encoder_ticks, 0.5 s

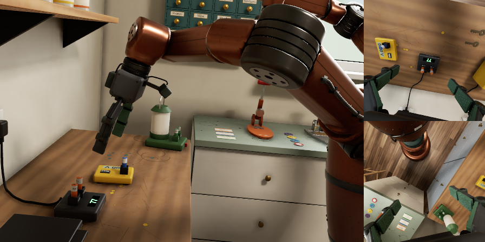R joints 135 45 -91 77 -51 97 -120, 510 14 343, 0 0 -100, 0 100 0, 138. L joints 42 117 -31 113 99 -76 62, 519 608 175, 22 19 -96, -64 77 0, 138. Torso joints 272. Camera -209 1097 444, 69 -69 -22, -69 -72 9
3588,2557,1010,2929,1470,3153,688,138,2525,3378,1694,3337,3178,1188,2758,138,272

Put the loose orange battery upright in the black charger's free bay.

done
